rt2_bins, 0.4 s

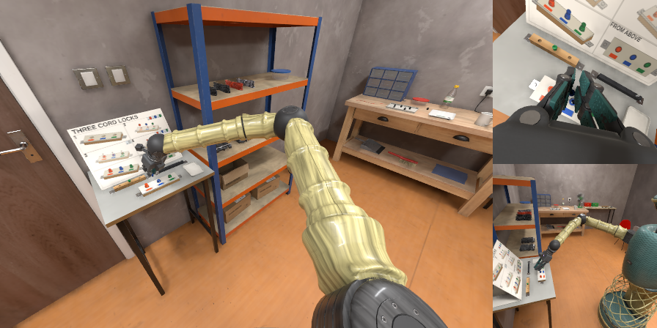R 945 -122 91, 61 21 -76, 33 -95 0, 11. Camera 120 -55 606, 65 -50 -57, -61 -79 0

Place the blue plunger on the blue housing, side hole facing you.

0 120 115 121 128 127 156 252
